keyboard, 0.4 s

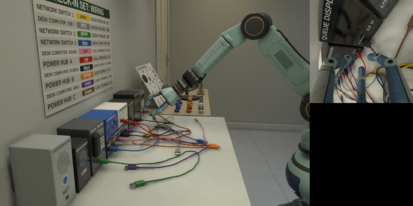R -24 299 1156, -79 61 -3, 61 79 -11, 35, tips 0 -25 147, 22 13 147, -22 13 147. Base. Camera 381, 0 22 98, 100 1 0

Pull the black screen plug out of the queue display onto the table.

> a16 f15 w19 i5 e6 j1
